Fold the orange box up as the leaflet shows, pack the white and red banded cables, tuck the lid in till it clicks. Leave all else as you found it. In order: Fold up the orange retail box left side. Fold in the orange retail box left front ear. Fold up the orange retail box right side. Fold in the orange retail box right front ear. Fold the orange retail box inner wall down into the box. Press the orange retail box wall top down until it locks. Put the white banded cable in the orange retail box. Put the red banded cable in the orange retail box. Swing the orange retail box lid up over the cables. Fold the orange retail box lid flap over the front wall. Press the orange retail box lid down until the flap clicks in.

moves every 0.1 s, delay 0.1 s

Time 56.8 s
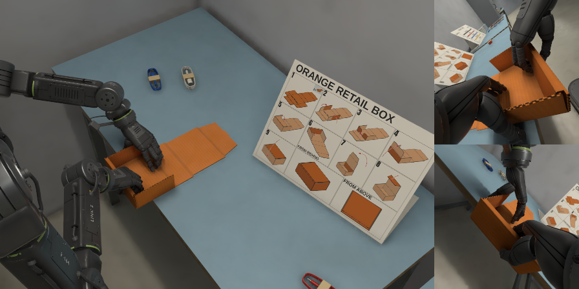C549 R433762440502600502568497573014t514537602i518565605m503564605r490561602l477572592e430717347 L441763468496600494417500556081t513507603i517412605m503410605r490410602l476412586e353703486

Rt504526485m500493499l500499500
Rt504527483i499484496m500493498r500497499l500499500
Ri500484496r500496499l500499500 Lm500516503
Rr500497500l500499500
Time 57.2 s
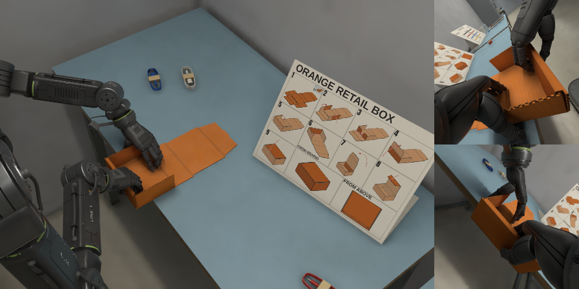C549 R433762440502600502568497573008t513540601i517562605m503560604r490558601l477570592e430717347 L441763468496600494417500556081t513507603i517412605m503410605r490410602l476412586e353703486

Rt505525484r500499500l500499500
Rt505525485l500499500
Rm500497500r500501500l500499500
Ri499488497m500497500r500498500
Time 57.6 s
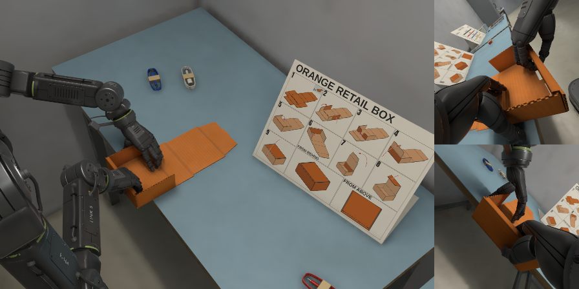C549 R433762440502600502568497573004t513542601i518559604m503558603r490557601l477569592e430717347 L441763468496600494417500556081t513507603i517412605m502410605r490410602l476412586e353703486

Rt504524484l500499500
Lm502517503
Rr500502500
Rt505524484l500499500
Rr500501500
Ri500487497r500498500
Rr500497499l500499500 Lm503517502
Rr500499500
Rr500501500
Rl500499500
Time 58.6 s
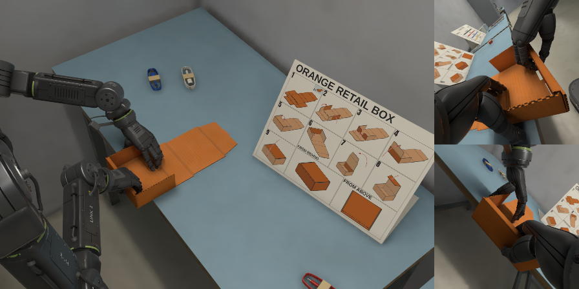C549 R433762440502600502568497573003t513542601i517559605m503558604r490557601l477565592e430717347 L441763468496600494417500555081t513507603i517412605m503410605r490410602l476412586e353703486

hold
Rr500499500l500499500 Lt499500500
Rl500499500
hold
Rr500501500l500499500
Rl500499500
hold
Rr500499500l500499500 Lt500499500
Rr500498500l500499500
Lm503517502
Rr500501500l500499500
Rr500503501l500499500 Lt501500500
Rr500502500
Rr500499500l500498500
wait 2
Rr500501500l501498500
Rr500502500
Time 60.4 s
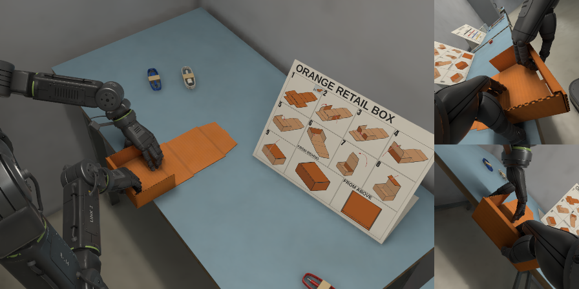C549 R433762440502600502568497573003t513542601i517559605m503558604r490558602l477559592e430717347 L441763468496600494417500555081t513506603i517412605m503410605r490410602l476412586e353703486

Rl500498500 Lt499500500
Rr500499500
Rr500497499
Rl500501500
Rr500499500
Rr500501500
Rl500499500
Rr500501500
Rr500499500
Rr500498500l500501500
Ri500487496r500499500
Rr500501500
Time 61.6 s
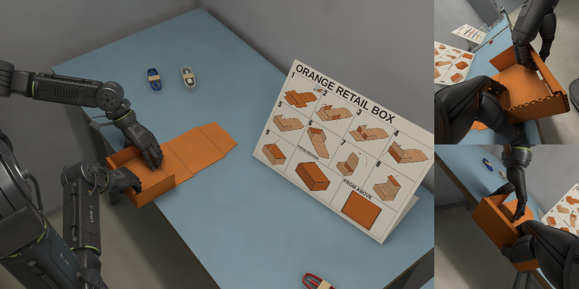C549 R433762440502600502568497573003t513542601i518559605m503558604r490557602l476559592e430717347 L441763468496600494417500555081t513506603i517412605m503410605r490410602l476412586e353703486

Rr500502501
Rr500501500l500499500
Rr500499500
Rr500499500 Lt501500500
Rl500501500
Rr500501500
Rr500502500
Rl501499500
Rr500499500 Lt499500500
Rr500497499
Rt505525483
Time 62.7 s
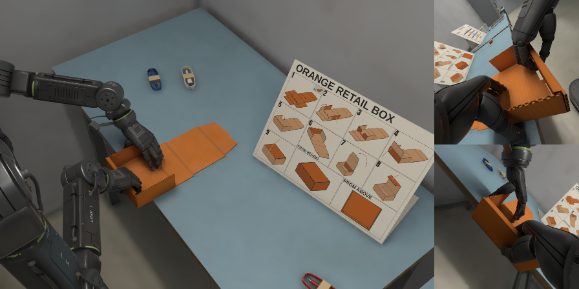C549 R433762440502600502568497573003t514542601i518559605m503558605r489557602l477560592e430717347 L441763468496600494417500555081t513507603i517412605m503410605r490410602l476412586e353703486

Rm500498500r500501500l500501500
Rr500501501
hold
Rl500499500
Rr500501500
Rr500502500
Rr500501500l500501500
Rr500499500
Rr500497499
Rr500498499l500499500
Rr500501500
Rr500501500
Ri499487496l500501500
Rr500499500
Rr500498500
Rm501498499r500499500l500499500
Rr500501500
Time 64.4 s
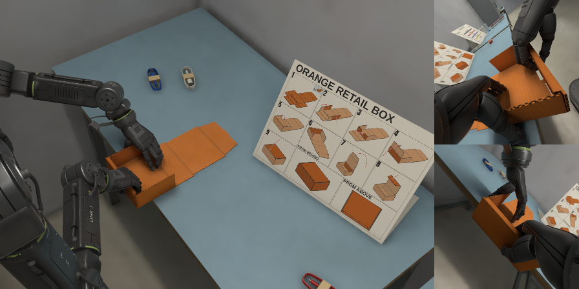C549 R433762440502600502568497573003t514542601i517559605m504558604r489557601l477559592e430717347 L441763468496600494417500555081t513507603i517412605m503410605r490410602l476412586e353703486

Rr500502500
Rr500501500l500501500
Rr500499500
Rr500497500 Lm503518503
Rr500498500l500499500
Rr500502500
Rr500504501
Rr500502500l500501500
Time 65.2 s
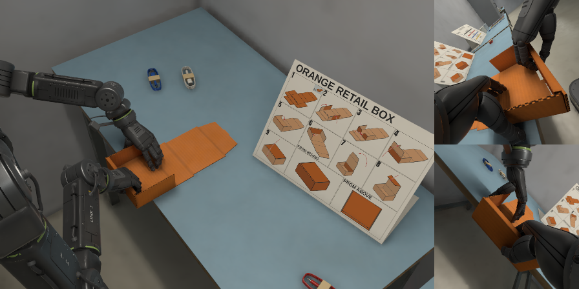C549 R433762440502600502568497573003t514542601i517559605m504558604r489558602l477559592e430717347 L441763468496600494417500555081t513507603i517412605m504410605r490410602l476412586e353703486

Rr500498500
Rr500496499
Rr500498499
Rr500502500l500499500
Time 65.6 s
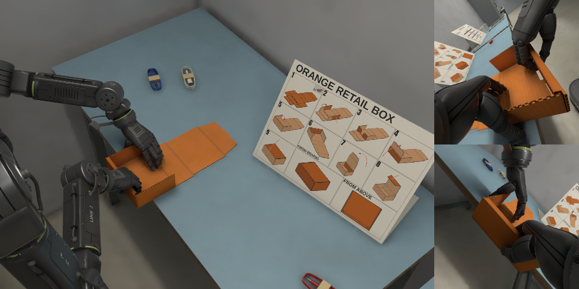C549 R433762440502600502568497573003t514542601i517559605m504558604r489558602l477559592e430717347 L441763468496600494417500555081t513507603i517412605m504410605r490410602l476412586e353703486

Rt505525484
Rr501500500
Rr500497500l500501500 Lt501500500m502518502
hold
Rt505525483r500499500
Rr500504501l500499500
hold
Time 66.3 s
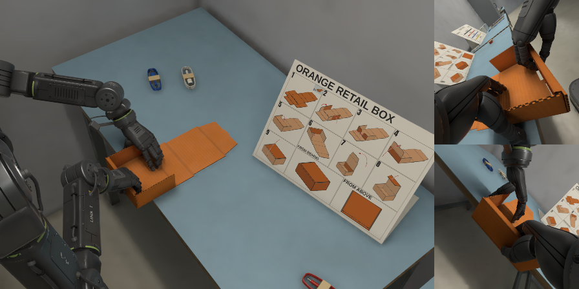C549 R433762440502600502568497573003t514542602i517559605m504558604r490556602l477560592e430717347 L441763468496600494417500555081t514507603i517412605m503410605r490410602l476412586e353703486

Rr500502500
Rm499498500r500498499l500501500 Lt499500501
Rr500496499 Lt499500500
hold
Rr500499500 Lm503517502
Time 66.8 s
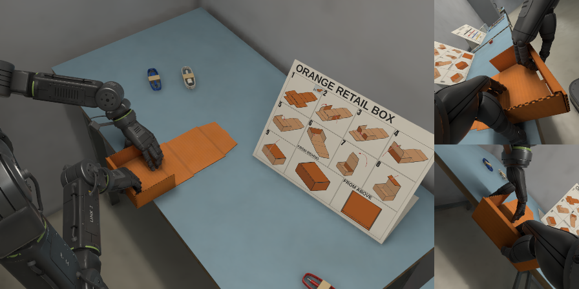C549 R433762440502600502568497573003t514542602i517559605m503558605r490558602l477559592e430717347 L441763468496600494417500555081t513507603i517412605m504410605r490410602l476412586e353703486

Rr500502501l500499500
Rr500503501
hold
Rr500501500l500501500
Rr500499499
hold
Rr500498499l500499500
Rr500498500
hold
Rl500501500
Rr500502500
Rt504525483r500503500 Lm502517501
Rr500502500
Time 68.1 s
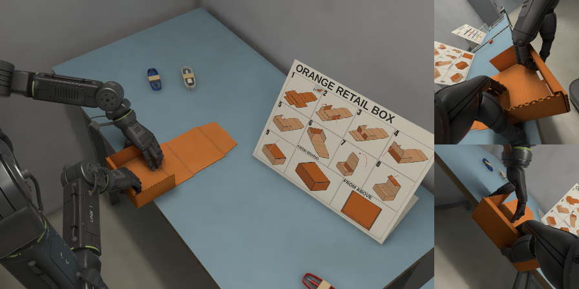C549 R433762440502600502568497573003t513542602i517559605m503558605r490558602l476560592e430717347 L441763468496600494417500555081t513507603i517412605m503410605r490410602l476412586e353703486

Rr500498500l501499500
Rr500496499 Lm502517502
hold
Rr500501500 L495506500t499492503i500503501m501514502r500503500l500502501
L494491503t500494502i500508500m500513501r500509500l500506503
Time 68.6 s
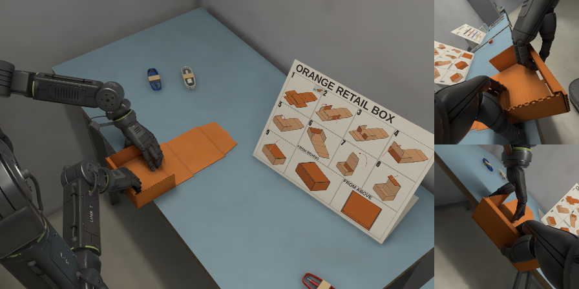C549 R433762440502600502568497573003t513542602i517559605m503558605r489556601l477559592e430717347 L441763468496600494417500555081t513507603i517412605m503410604r490410602l476412586e353703486

R502499502501500498500 L493473506t500489502i500506501m500505501r500507500
R499498500505500494500t505525484i500484495m501495498r500496499l500498500 L497456509t501490501i500500501
R498497499509500489500t503517491i500486496m501495499r500496499 L498449508t500489500i500500501m500498500r500503500l500503502
R506497504508500490500t503513493i500487497m500496499 L495453505500497500500t500503499i500501499m500502499r500502500l500504502
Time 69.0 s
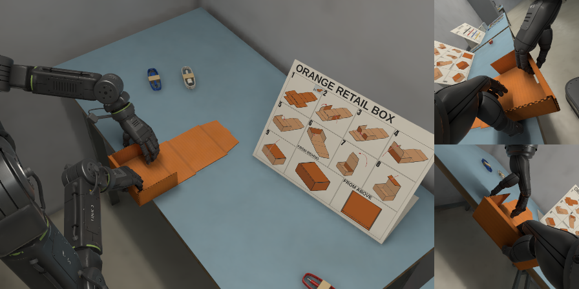C549 R434762441508599507568489573003t513544601i517561605m504559605r489557601l477558592e429717346 L439751471493600495417497556064t513493605i517417606m503416605r490418602l476418589e351699491

R518498513t503517490i500486496m500495499 L491462502500493499500t500506499i500503499m500504500r500504500
R529499521t503515492i500488497m500496499e516498519 L485479499500488498500m500505500
R532500524t503516491i500487497l500501500e518497523 L483495497499485497500t500498500i500501500m500502500
R532500524500501501500t503519489i499485496m500495499e518496524 L488506492499489498500t500501500i500502500m500502500
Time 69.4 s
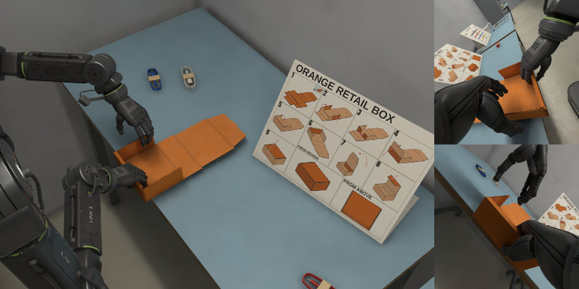C549 R441761446513599511567483572003t514544601i518561605m503559605r489557601l477557592e432717350 L436742472495600495412498547065t513498604i517421605m503421605r490422602l476421590e344696493

R529500521499501502500t504522486i499483495m500494498r501496499 L497510489
R522501515495501506500t504523485i499482495l500499500 L502508491500498500500
R514503509493500510500m500493498l500498499 Lm500501500
R507502504494500509500 L501501498
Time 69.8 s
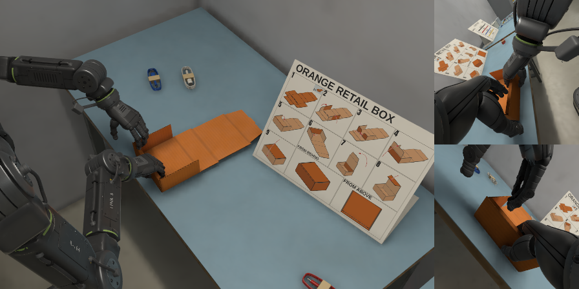C549 R450762453509599507569489572003t514544601i517561605m503559605r490556601l477558592e437715358 L435745469497600494409499540064t513499605i517423605m503422605r490422602l476421590e342698491

R501500501i500481494l500501500
Rt502520488i501483495m501495499l500501500
Rt501514493i501486497m501497500r500498500
hold
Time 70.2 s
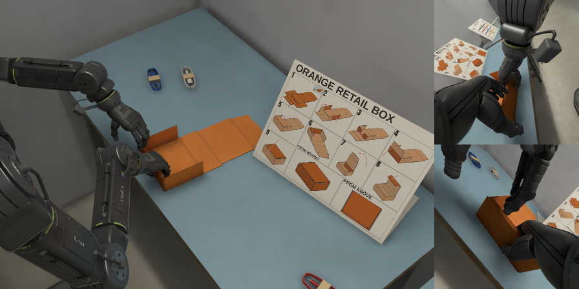C549 R451762454502600503569496572003t514544601i517562605m503559605r490555601l477557591e438715359 L435745469497600494408499540064t513499605i517423605m503423605r490422602l476421590e342698491

Rt501515492m500497499
Rt501516491m500496498l500499500
L500499498
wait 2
L499499498
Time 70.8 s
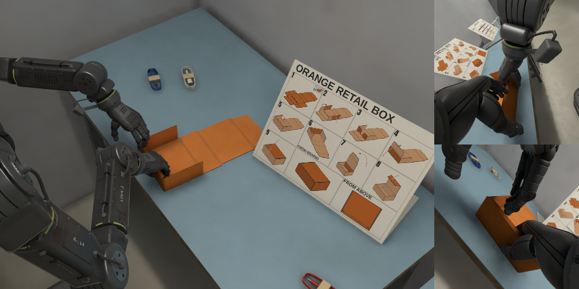C549 R451762454503600503569496572003t514544602i517562605m503559605r490555602l477556591e438715359 L435745469497600494408499540064t513499605i517423605m503423605r490422602l476421590e342698491

Rt501517490i500484496m500495499r500497499
Rt501520488i500482495m500494499l500499500
Rt502523485i500481494m500493498r500496499
Rt502524484i499480494 L502501501500502500500
L505503505500506500500
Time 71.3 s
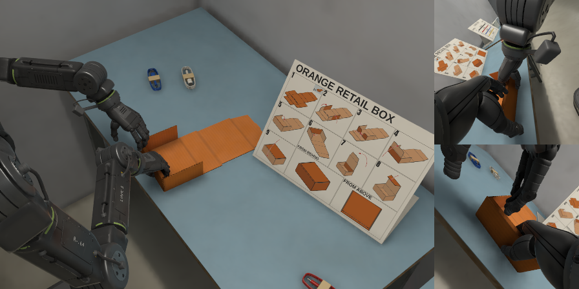C549 R451762454503600503569496572003t515544602i518562605m503558605r490555601l477556591e438715359 L435745468497600494409499540064t513499605i517423605m503423605r490422602l476421590e343698491

Rt501521487i499482495m501494499l500501500 L507505508500508500500
Rt500515492i500485496m501496499r500497499 L506507508500508499500
Rt501518490i500484496m501495499 L504510505
Rt501521487i500482495m500494498 L502512502501503500500
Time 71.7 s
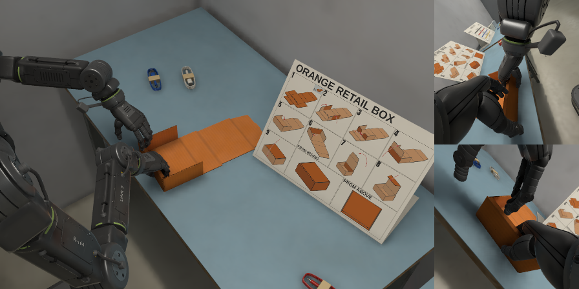C549 R451762454503600503569496572003t514544602i517561605m504558605r489555601l477556591e438715359 L437748471497600494413500549064t513499605i517423605m503423605r490422602l476421590e346698492

Rt502525484i500480494m500493498r500496499l500499500 L500511500
Rt501521487i500482495m500494498r500497499 L499509499
Rt501522486i500481494m500493498r501496499
Rt501523485i500479494
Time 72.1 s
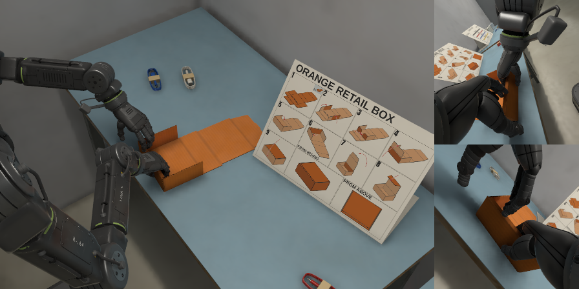C549 R450762454503600503569496572003t514545602i517562605m503559606r489555602l477556591e438715359 L438749472498600494413501550063t513499605i517423605m504423603r490422602l476421590e346698491

Rl500501500 Lm499499503
Rm501492497
R501500500t500512494i500489498m500496499r500498499 Lm499498504
R502499501500502500500t500499500i500499500m499500500r499500500l500499500
R503498502500503500500i500501500m500501500r500501500l500501500
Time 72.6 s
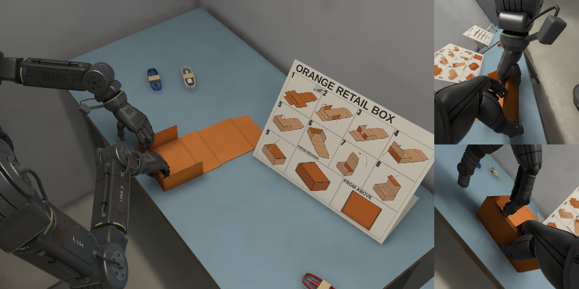C549 R451762454503600503569496572004t514543602i517562605m503559606r489555602l477556591e438715360 L438749472499600494413502550063t513499605i517423605m504424604r490422602l476421590e346698491

R503497503500504500500t500499500i500502500m500502500r500502500
R504497504500504500500t500500499i500503500m500503500r500503500l500503500 Lm499497503
R504497504500504500500t500500499i500503500m500503500r500503500l500503500
R504497504500503500500t499487500i500508500m500508500r500508500l500508500 Lm499497503
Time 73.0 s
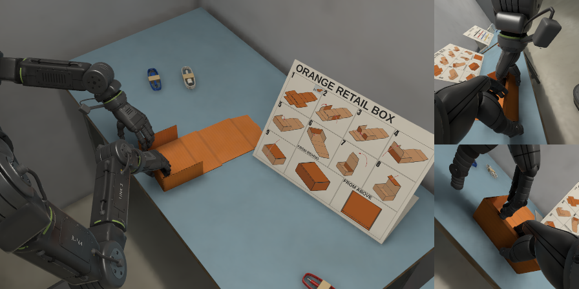C549 R451761455503600503573496569013t514537603i517565605m503562606r489558602l477558591e437715362 L438749472499600494413502549063t513499605i517423605m503423605r490422602l476421590e346698491

R504497504500503500500t499474500i501511500m500510500r500511500l500511500
R503497503500503500500t499471499i501508500m500507500r500508500l500508500
Rt499484500i501502500m500501500r500503500l500503500 Lm499496502
Rt499496501i500498500m500497500r500499500 L497500501
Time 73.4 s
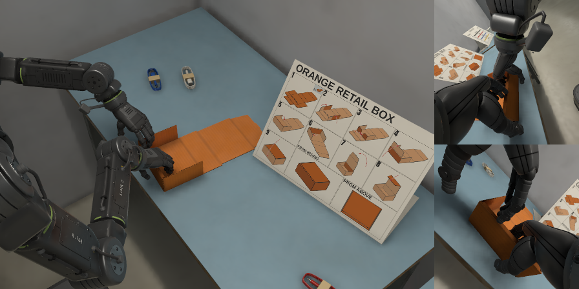C549 R452761456503600502575496566049t513511603i518574605m503570606r489568602l477568591e437715363 L438749472499600494413502550063t513499605i517423605m503424605r490422602l476421590e346698491

Ri500496500m500496500 L495487505
Ri500496500 L495480506
Ri500496500 L497482504m500500499
Ri500496500 Lm501502498
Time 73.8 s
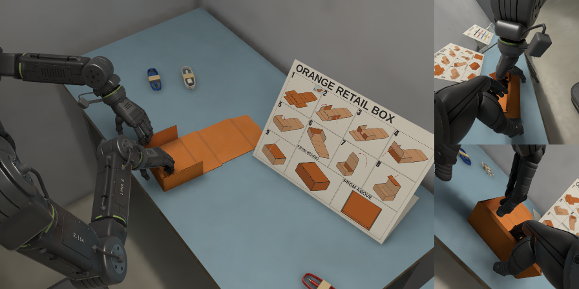C549 R453761456503600502575497566043t512512605i518570605m503567606r489567602l477568592e437715363 L437744474497600494413500550065t513499605i517423605m502420607r490422602l476421590e345696493

Ri500496500 Lm501503498
L499499499500500500500
hold
hold
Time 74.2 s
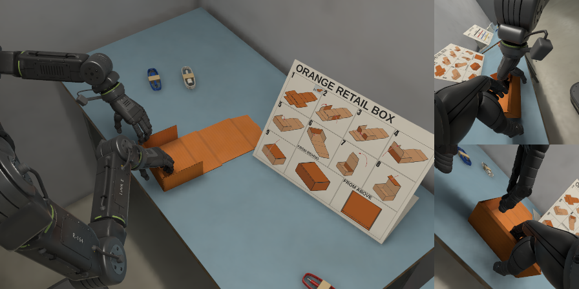C549 R453761456503600502575496566041t512512605i518566605m503566606r489567602l477568592e437715363 L436743474496600494413500550063t513499605i517423605m503423605r490422602l476421590e345696494

hold
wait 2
R501484497504498496500t500495500i500506500m500505500r500506500l500506500 L496500518500493500500
R503469495508495492500t500489500i500511500m500511500r500511500l500511499 L493500537501486499500
R504458494511493489500e513498479 L489500551501481498500
